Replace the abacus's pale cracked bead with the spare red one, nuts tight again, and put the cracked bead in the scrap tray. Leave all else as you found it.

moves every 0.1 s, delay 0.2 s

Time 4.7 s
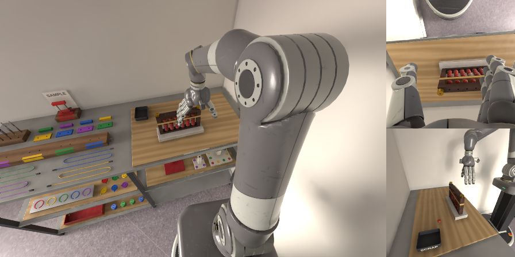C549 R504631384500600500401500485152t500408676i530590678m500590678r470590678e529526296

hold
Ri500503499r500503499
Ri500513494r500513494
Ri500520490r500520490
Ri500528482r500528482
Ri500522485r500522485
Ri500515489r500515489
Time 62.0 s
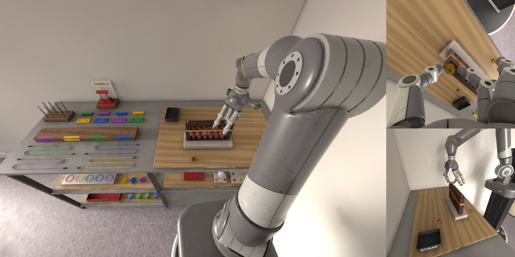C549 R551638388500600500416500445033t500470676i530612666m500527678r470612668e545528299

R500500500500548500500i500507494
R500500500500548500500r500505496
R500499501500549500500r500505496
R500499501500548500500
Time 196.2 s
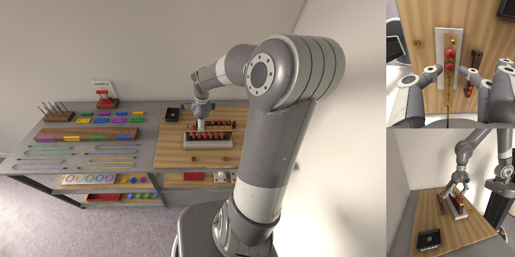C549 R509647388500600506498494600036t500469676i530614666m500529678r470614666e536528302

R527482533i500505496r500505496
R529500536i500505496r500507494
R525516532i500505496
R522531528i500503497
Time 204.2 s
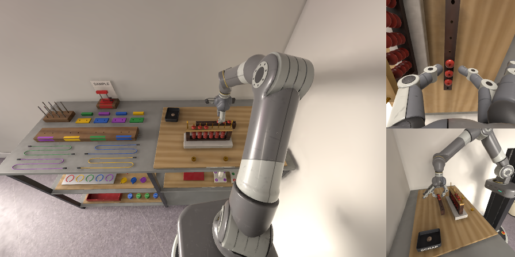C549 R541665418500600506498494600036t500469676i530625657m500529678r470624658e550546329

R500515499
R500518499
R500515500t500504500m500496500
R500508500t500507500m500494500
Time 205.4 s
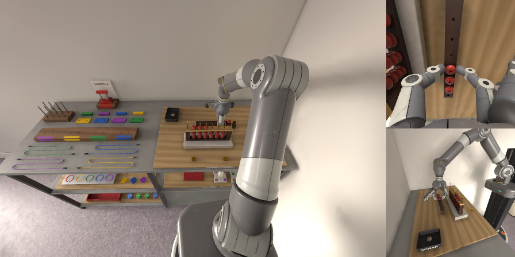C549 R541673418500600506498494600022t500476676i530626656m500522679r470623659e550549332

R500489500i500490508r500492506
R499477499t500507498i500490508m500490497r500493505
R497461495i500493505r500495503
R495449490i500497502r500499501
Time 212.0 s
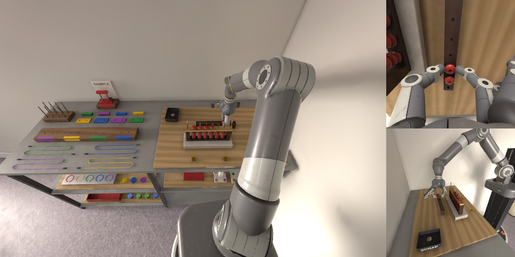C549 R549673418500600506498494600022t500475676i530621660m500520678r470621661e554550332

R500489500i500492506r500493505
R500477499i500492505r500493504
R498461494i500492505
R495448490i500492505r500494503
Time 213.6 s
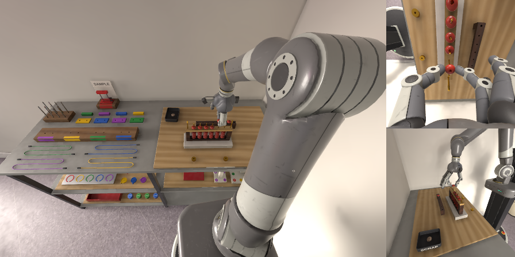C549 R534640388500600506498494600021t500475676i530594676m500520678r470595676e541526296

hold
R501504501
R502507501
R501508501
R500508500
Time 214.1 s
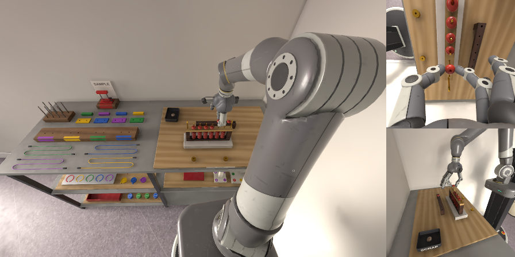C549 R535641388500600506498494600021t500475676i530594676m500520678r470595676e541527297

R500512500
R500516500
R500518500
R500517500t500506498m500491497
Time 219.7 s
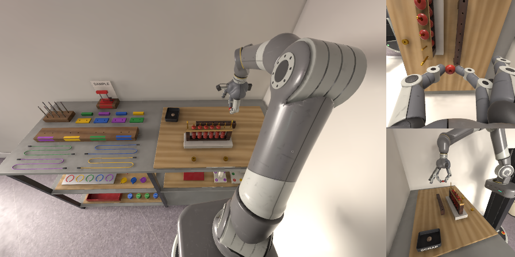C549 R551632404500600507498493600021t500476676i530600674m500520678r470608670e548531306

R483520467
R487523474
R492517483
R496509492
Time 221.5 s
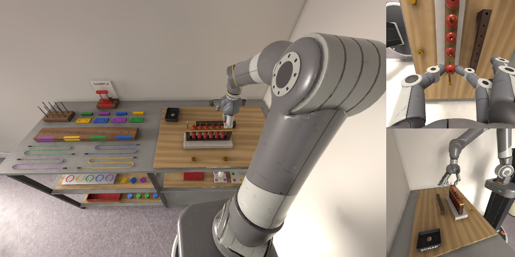C549 R543646388500600506498494600021t500476676i530599675m500520678r470608670e544528299

R500510500t500502499m500497499
R500504499t500499500i500501500m500501500
Rt500498500i500501500m500502500
R500500500t500496500m500503500
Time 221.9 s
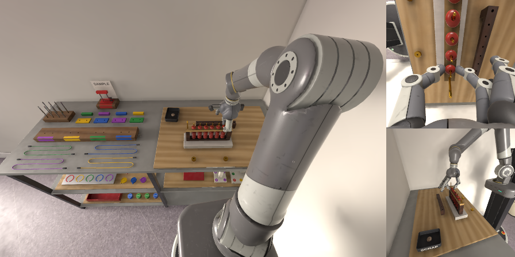C549 R543652388500600506498494600023t500475676i530598675m500522678r470608670e545529302

Rt500495500m500504500
Rt500495500i500512492m500506500r500508494
Rt500497500i500519488r500507495
R500498500i500520487r500513490
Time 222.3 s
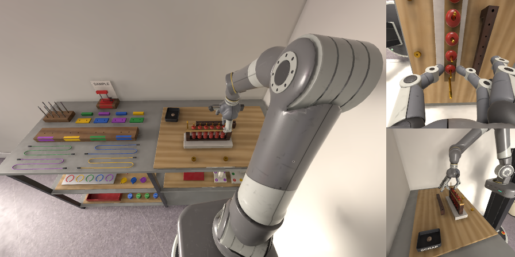C549 R543652388500600506498494600030t500471676i530599675m500525678r470608670e545529302

R500492500i500514489r500510492
R500485500i500507494r500506495
R500482500i500505496r500506495
R500483500
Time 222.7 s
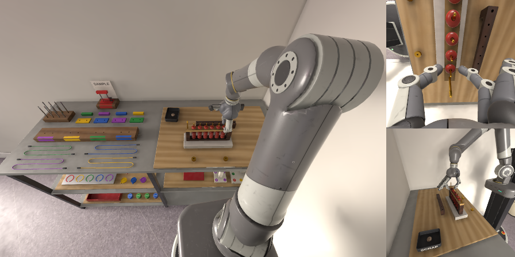C549 R543648388500600506498494600036t500469676i530619662m500529678r470620661e544528300

R500489500i500505496r500504496
hold
hold
Ri500501499
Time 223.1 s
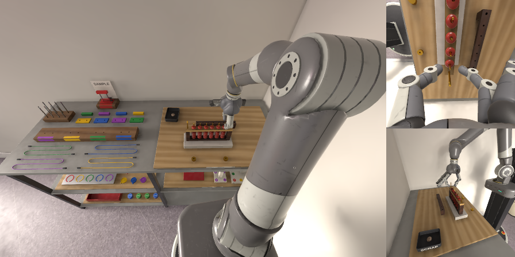C549 R543643388500600506498494600036t500469676i530624658m500529678r470624658e544527298

Rt500499500i500502498
Rt500491504i500498502m500509503r500496504
Rt500471506i500487509m500527505r500485511
Rt500452504i500481514m500549503r500473518
Rt500447497i500474515m500550498r500472517
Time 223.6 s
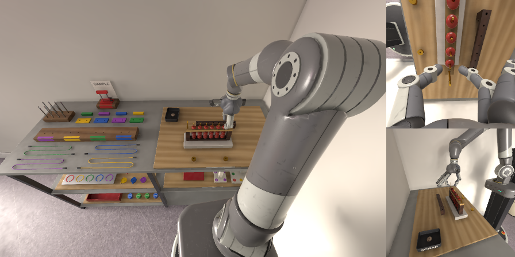C549 R543644388500600506498494600054t500461679i530619662m500538681r470620661e544527298

Rt500462494i500485508m500533495r500479511
Rm500518495
Rt500490496i500495501
Rt500495498
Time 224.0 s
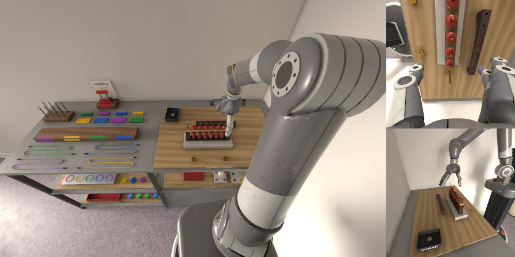C549 R543644388500600506498494600147t500414678i530595677m500585680r470593677e544527298

R500499501t500501499i500492501m500497499r500495500
R498495509t500511500i500487500m500489500r500487500
R496489519t500512500i500488500m500489500r500488500
R493482531t500511500i500489500m500489500r500489500
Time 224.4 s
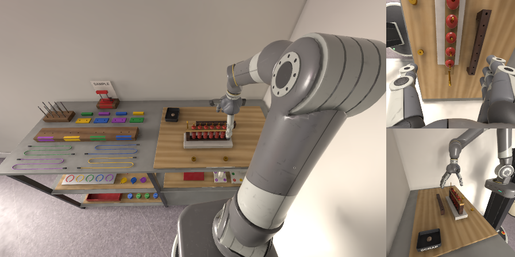C549 R543643390500600506498494600149t500412676i530585679m500585678r470585678e544527299

R491477540t500508500i500489500m500489500r500489500
R490476544t500506500i500489500m500489500r500489500e506514530
R491481543t500506500i500489500m500489500r500489500
R493496535t500506499i500489500m500489500r500489500
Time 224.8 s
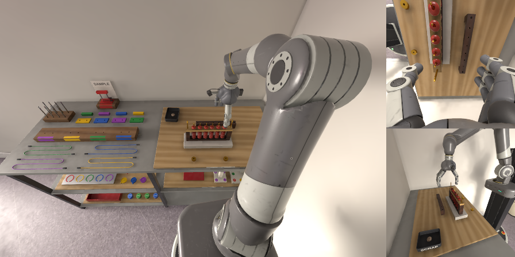C549 R540634404500600505498495600125t500423677i530572678m500572678r470572678e546532309

R494514524t500507499i500489500m500489500r500488500
R497534513t500508499i500489500m500489500r500488500
R499548505t500509500i500489500m500489500r500488500
R500553501t500510500i500488500m500489500r500488500
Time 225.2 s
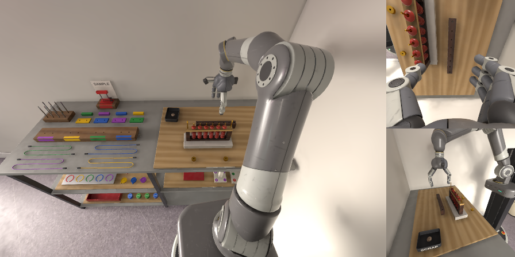C549 R537639418500600505498495600102t500431676i530557678m500558678r470556678e547539321

R500551499t500510500i500488500m500488500r500488500
R500541498t500511500i500488500m500488500r500488500
R500527499t500511500i500488500m500488500r500488500
R500513499t500510500i500488500m500488500r500489500
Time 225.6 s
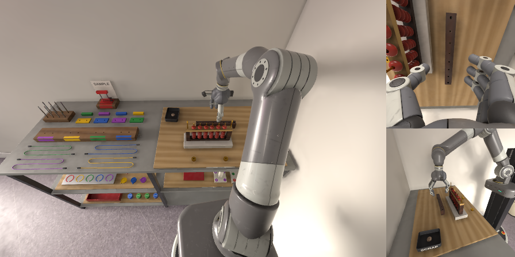C549 R536658418500600505498495600082t500440676i530545678m500546678r470544678e548545328

R500504499t500511500i500494500m500494500r500495500
Rt500512500i500495500m500494500r500496500
Rt500512500
Rt500512500
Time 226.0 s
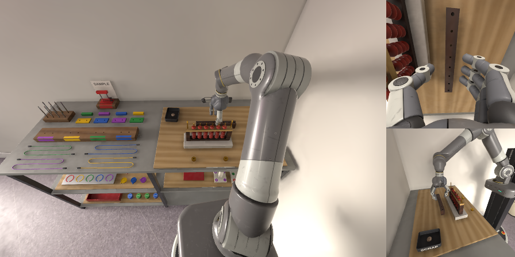C549 R536664418500600506498494600059t500452676i530534678m500534678r470534678e548545329

Rt500502499i500498499m500498499r500498499
Rt500503500i500499500m500500499r500499500
Rt500502500m500499500
Rt500506499i500498500m500499500r500498500
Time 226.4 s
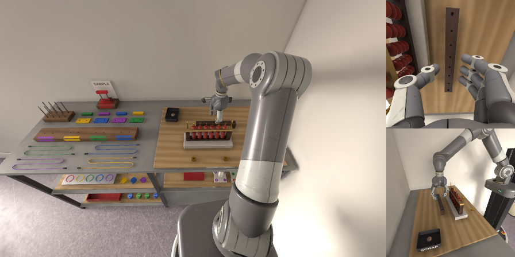C549 R536664418500600506498494600045t500462676i530531678m500531678r470531678e548545329

Rt500501500i500500499m500501500r500500499
Rt500503500i500499500m500499500r500499500
Rt500501500i500501500m500501500r500501500
R500501500
R500509500i500501500
R500517500
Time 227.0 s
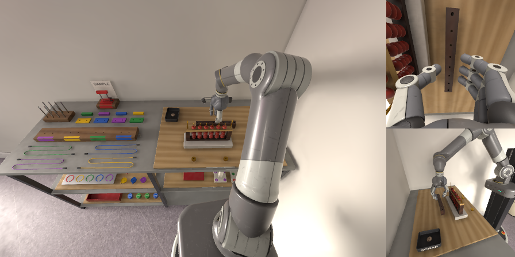C549 R536664418500600506498494600042t500466676i530531678m500531678r470531678e548545329

R500522501e505509509
R501523501
R501520500
R500515500t500504500i500496500m500496500r500496500
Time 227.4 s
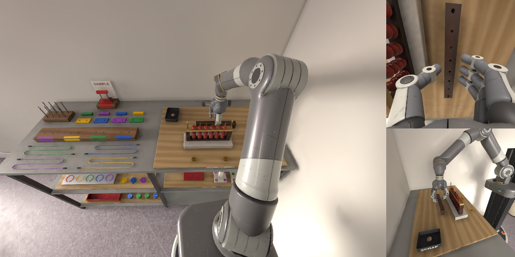C549 R537673418500600505498495600042t500466676i530531678m500531678r470531678e549549333

R499509499t500511500i500488500m500488500r500489500
Rt500511500r500489500
Rt500503500i500499500m500499500r500499500
R500500500t500511496i500496498m500496498r500496498
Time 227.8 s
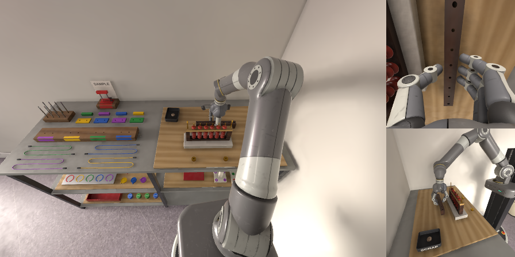C549 R536677418500600506498494600027t500473676i530523678m500523678r470524678e549551335

Rt500521491i500491496m500491496r500491496
Rt500526488i500486495m500486495r500486495
Rt500524489
Rt500524489i500485495m500485495r500485495
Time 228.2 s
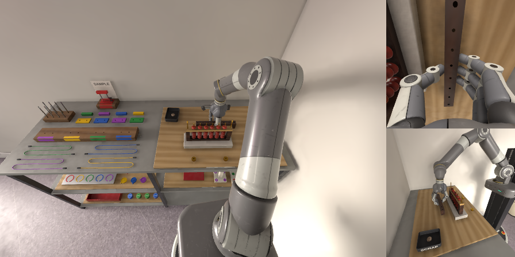C549 R536677418500600506498494600024t500476674i530523677m500523677r470523677e549551335

Rt500524490
hold
R500494500
R500485500
R500471500
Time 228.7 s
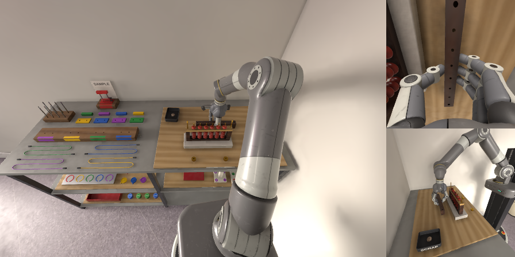C549 R536677418500600506498494600023t500476674i530523677m500523677r470523677e549551334

R500458500
R499451497
R497450493
R492454484500500500500
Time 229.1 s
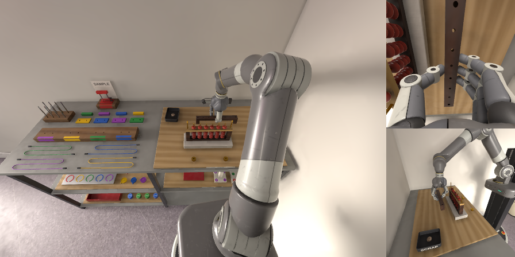C549 R536660418500600506498494600023t500476674i530523677m500523677r470523677e548544327

R487460473
R483464465500500500500
R481467461
R480469460500500500500
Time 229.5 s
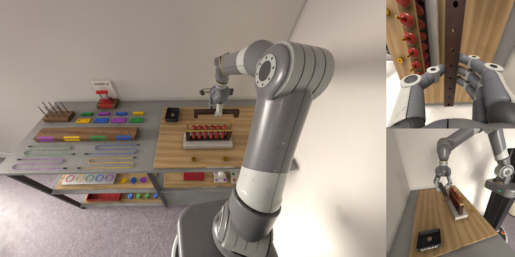C549 R531641407500600507498493600023t500476674i530523677m500523677r470523677e544533312

R481470461
R484477467
R490489479499499500500
R495498490
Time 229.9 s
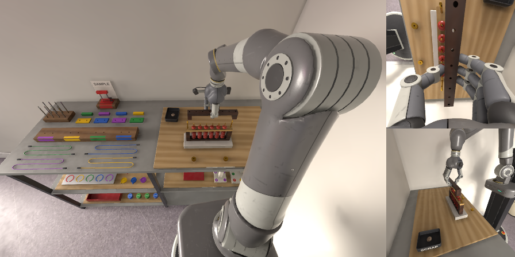C549 R522628389500600508498492600023t500476674i530523677m500523677r470523677e538525294

hold
hold
hold
hold
hold
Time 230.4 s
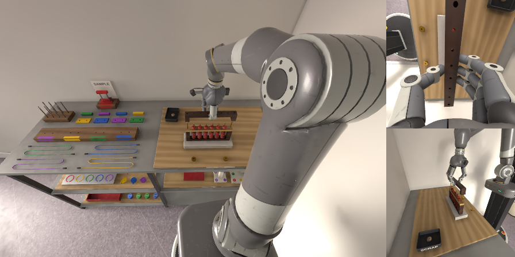C549 R522628388500600507497493600023t500476674i530523677m500523677r470523677e537525291

R500501500
R500504500500501500500
R500505500
R500505500
R500505499
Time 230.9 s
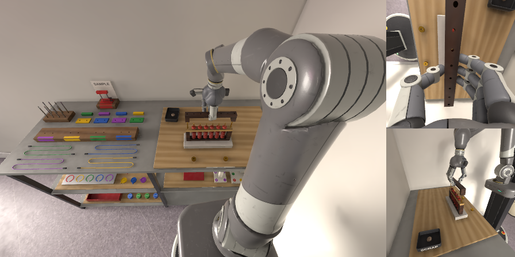C549 R522630388500600507498493600023t500476674i530523677m500523677r470523677e537525292

R500505500
hold
R500500500
hold
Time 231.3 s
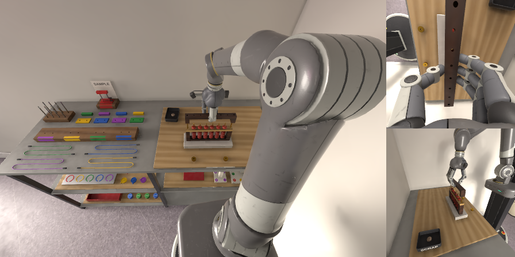C549 R522632388500600507498493600023t500476674i530523677m500523677r470523677e537525293

hold
hold
R500503500
R500506500
R500507500
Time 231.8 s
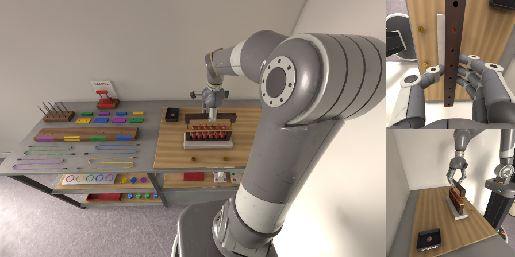C549 R522632388500600507498493600023t500476674i530523677m500523677r470523677e537525293

R500506500
R500503499
hold
hold
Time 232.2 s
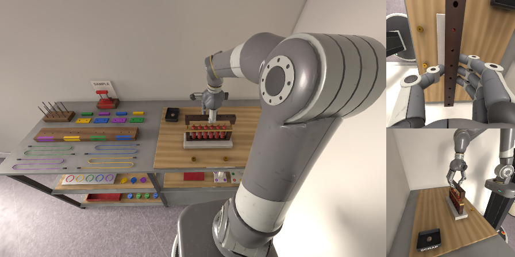C549 R521635388500600507498493600023t500476674i530523677m500523677r470523677e538525294

R500500500
hold
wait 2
R500506500
R500512500
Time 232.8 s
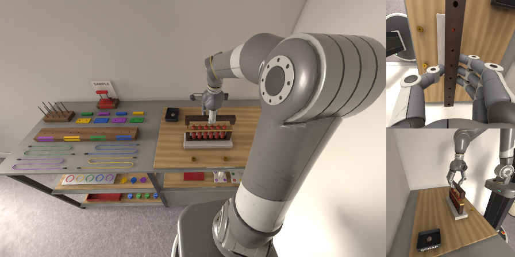C549 R521635387500600507498493600023t500476674i530523677m500523677r470523677e538525294

R500515500
R500514500t500523491i500485495m500485495
R500511500
R500508500
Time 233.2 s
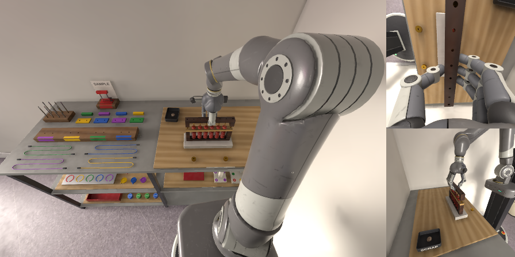C549 R521640388500600507498493600023t500476674i530523677m500523677r470523677e538526297

R500508499
R500508499
hold
hold
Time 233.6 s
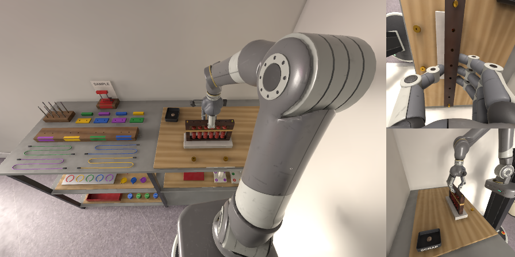C549 R521644388500600507498493600024t500476675i530523677m500523677r470523677e538527298

R500500500
hold
Rt500518494i500489497m500489497r500489497
Rt500506498i500496499m500496499r500496499
Rt500499500i500501500m500501500r500501500
Rt500498500i500502500m500502500r500502500
R501498500t500497500i500503500m500503500r500503500
R501492500t500496500i500504500m500504500r500504500
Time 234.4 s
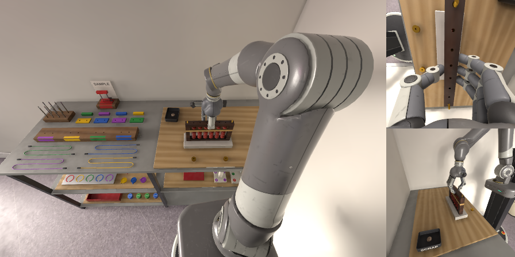C549 R521645388500600507498493600027t500474675i530524678m500524678r470524678e538527299

R500485500t500494500i500506500m500506500r500506500
R499483500
R500484500
R500490500t500498500
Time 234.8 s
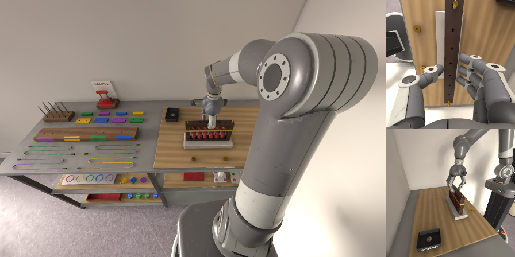C549 R521640388500600507498493600038t500468675i530530678m500530678r470530678e538526296

Rt500499500
Rt500499500
Rt500499500
Rt500499501i500501500m500501500r500501501
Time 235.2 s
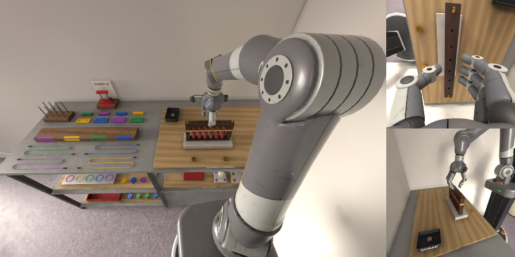C549 R521637387500600507498493600041t500467675i530531678m500531678r470531678e538526295

Rt500491504i500515503m500509503r500515504
Rt500472507i500543503m500528505r500543503
Rt500454503i500565495m500541503r500565494
Rt500450497i500569483m500549497r500569483
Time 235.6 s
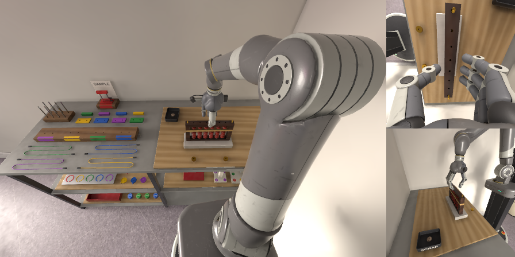C549 R521637387500600507498493600059t500458679i530546681m500541681r470546682e538526295

Rt500464495i500553477m500535495r500548481
Rm500520496
Rt500491497i500516489r500515488
Rr500510492
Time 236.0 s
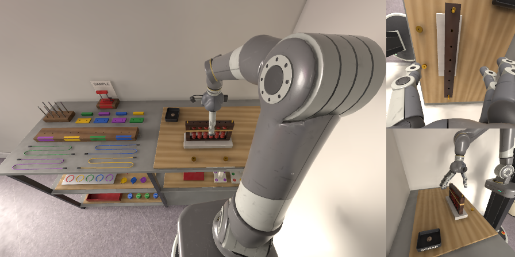C549 R521637387500600507498493600152t500411678i530618662m500588679r470614665e538526295

R500500499500499500500t500502499m500496500r500508494
R496498493500493500500t500510499m500488500
R490496485500485500500t500511500
R482493475499475500500t500510499m500490499
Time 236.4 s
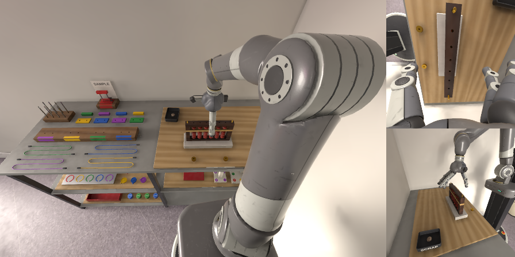C549 R520637385499600507490493599143t500415677i530624657m500582679r470625656e537525293

R477492467498467499500t500508499m500490499
R475495463497464499500t500507500m500489500
R475500463497463499500t500506500m500488500
R479513469498467499500t500507500m500488500
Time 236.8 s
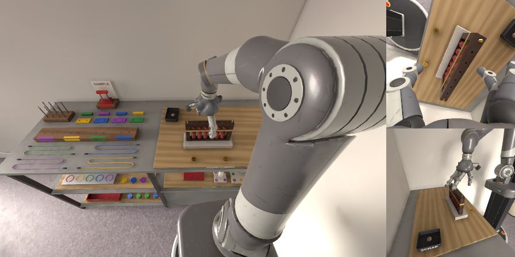C549 R510634371498600504443496582121t500425676i530624657m500569678r470625657e534523283

R483527476498472499500t500507500m500488500
R488539484498477499500t500508499m500488500
R492547488499481499500t500508499m500488500
R493551489499482499500t500508499m500488500e509507533
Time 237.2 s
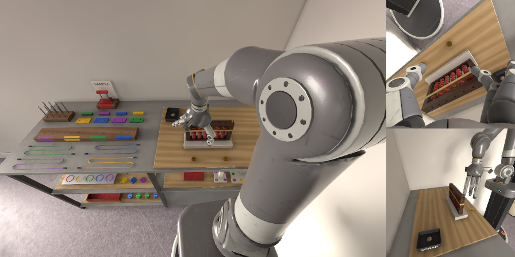C549 R504645362499600501416498555102t500431676i530624657m500557678r470625657e532523283

R493550490500483500500t500509500m500488500
R495546492500486500500t500509500m500488500
R496540493500489500500t500510500m500488500
R497531496501494500500t500510500m500488500
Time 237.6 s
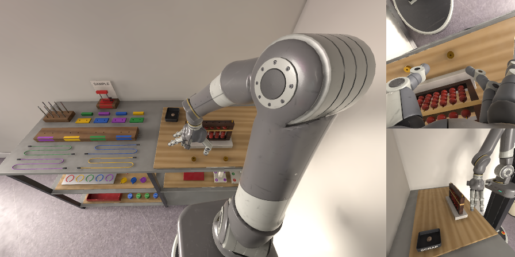C549 R501667357500600499405500532079t500441676i530624657m500543678r470625657e535527298

R500522499501498500500t500510500m500488500
R500510500t500512500m500495500
R500502500500500500500t500512500m500495500
Rt500512500
